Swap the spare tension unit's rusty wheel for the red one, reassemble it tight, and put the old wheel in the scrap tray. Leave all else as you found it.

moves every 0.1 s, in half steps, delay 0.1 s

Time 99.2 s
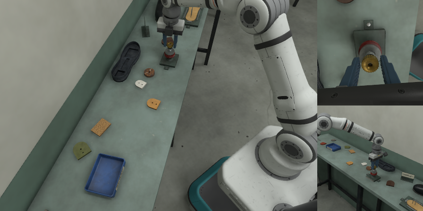C556 R511659447500600500597500476036e565574377

R500500500500380500500
R500500500500382500500
R501498498500382500500
R500498500498382499500
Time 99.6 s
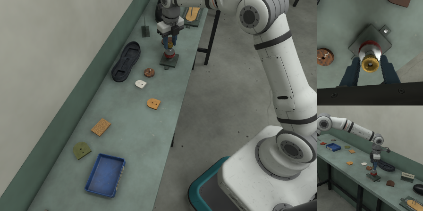C556 R511659447500600500577500563036e565574377

R500500500498382499500
R500500500497382501500
R501500498499380502500
R503500499500380500500
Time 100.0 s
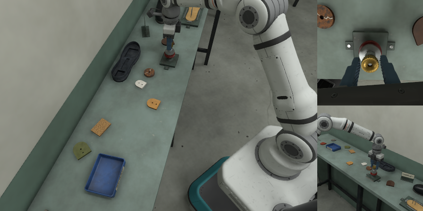C556 R511659447500600499507501600036e565574377

R500500500500382500500
R500500500500382500500
R500498500499382502500
R500498500500380500500
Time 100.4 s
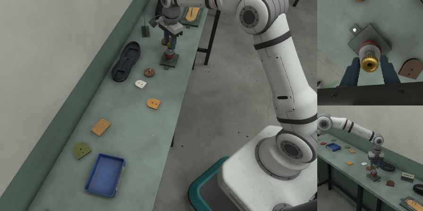C556 R511659447500600500439500579036e565574377

R500498500500380500500
R500500500498382499500
R500500500498382499500
R500500500500390500484
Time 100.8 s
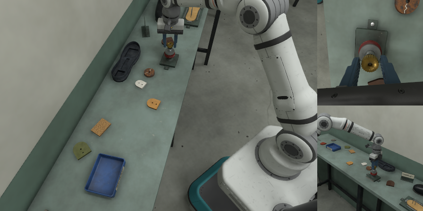C556 R511659447500600500400500499036e565574377

hold
R501498498500496500500
R500500500500558500500
R500500500500596500500
